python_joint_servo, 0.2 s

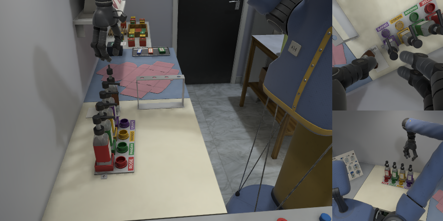R joints 132 33 -129 95 -74 33 97, 808 -276 355, 0 0 -100, 68 73 0, 38, tips 0 -31 177, 15 30 178, -15 29 178. Torso joints 688. Base. Camera 848 684 710, -22 -80 -55, -96 26 0
arm.servo_j([2.305, 0.580, -2.259, 1.656, -1.287, 0.573, 1.699])
arm.gripper.move(0.038)
arm.move_thumb(0.000, -0.031, 0.177)
arm.move_index(0.015, 0.030, 0.178)
arm.move_middle(-0.015, 0.029, 0.178)
torso.move(0.688)
base.move(0.000, 0.000, 0.000)

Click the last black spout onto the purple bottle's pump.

arm.servo_j([2.243, 0.576, -2.282, 1.626, -1.222, 0.528, 1.681])
arm.gripper.move(0.024)
arm.move_thumb(0.000, -0.020, 0.174)
arm.move_index(0.015, 0.022, 0.176)
arm.move_middle(-0.015, 0.021, 0.176)
torso.move(0.687)
